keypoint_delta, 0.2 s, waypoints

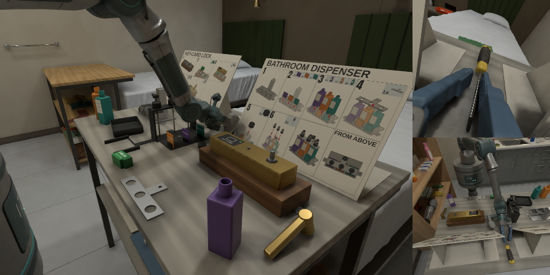R 116 338 880, 73 45 51, 60 -4 -80, 18. Camera 357, -1 40 92, 100 2 0

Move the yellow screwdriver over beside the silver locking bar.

R500501500510499486489500515
